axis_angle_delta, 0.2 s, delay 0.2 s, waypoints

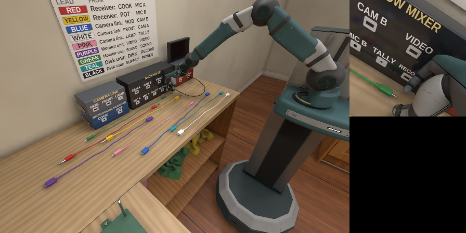R 241 -655 48, 21 -1 -98, -4 -100 0, 13, tips 15 27 125, 15 67 125, 6 44 74. Base. Camera 880 -37 540, -59 -53 -62, -67 75 0

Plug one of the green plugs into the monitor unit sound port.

position: 0.6 -0.3 -0.2; rotation: -0.15 -0.43 -0.89 0.3; gripper: 1.3; thumb: -0.1 0.0 0.0; index: 0.1 -0.1 0.0; middle: 0.0 0.0 0.0
base: 0.0 0.0 0.0
